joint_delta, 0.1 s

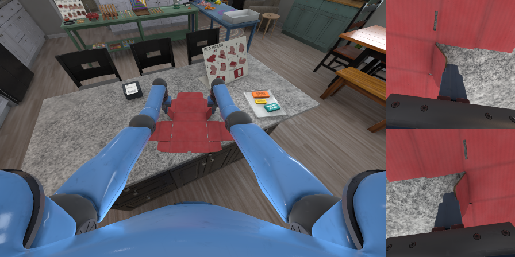R joints -7 60 27 0 -87 7, 723 -140 1079, 1 0 -100, 0 100 0, 0. L joints -2 57 33 0 -90 2, 722 191 1080, 1 1 -100, 0 100 1, 0. Torso joints 843. Base. Head 0 55. Camera 102 0 1758, 57 0 -82, 0 -100 0

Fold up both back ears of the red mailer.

R473507493500505527501 L475511485505501525500 B500500500
